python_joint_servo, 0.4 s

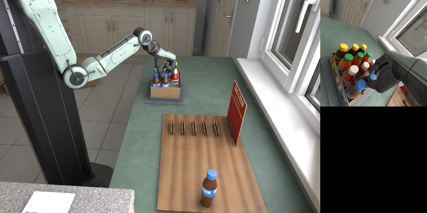R joints -80 5 109 -2 -73 4, 165 533 937, 0 6 -100, 25 97 6, 17, tips 20 37 149, 31 73 150, 9 73 150, -14 52 67. Torso joints 743. Base. Camera 944 -266 1467, -59 58 -55, 70 72 1
arm.servo_j([-1.389, 0.091, 1.894, -0.037, -1.281, 0.069])
arm.gripper.move(0.017)
arm.move_thumb(0.020, 0.037, 0.149)
arm.move_index(0.031, 0.073, 0.150)
arm.move_middle(0.009, 0.073, 0.150)
arm.move_ring(-0.014, 0.052, 0.067)
torso.move(0.743)
base.move(0.000, 0.000, 0.000)

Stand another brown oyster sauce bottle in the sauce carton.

arm.servo_j([-1.389, 0.093, 1.896, -0.037, -1.286, 0.069])
arm.gripper.move(0.025)
arm.move_thumb(0.020, 0.032, 0.149)
arm.move_index(0.032, 0.078, 0.150)
arm.move_middle(0.009, 0.078, 0.150)
